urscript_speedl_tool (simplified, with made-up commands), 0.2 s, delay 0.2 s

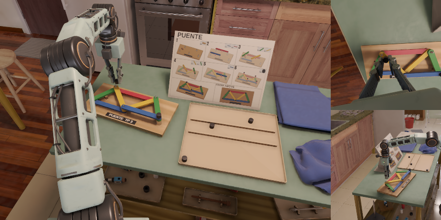R -212 640 801, 0 100 -1, 98 -1 -17, 18. Base. Camera 748, 0 72 69, 100 0 0

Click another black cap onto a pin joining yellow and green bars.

speedl(in_tool([0.006, -0.008, 0.009, 0.00, 0.00, 0.00]), a=5)
rq_move(255)
set_base([0.000, 0.000, 0.00])
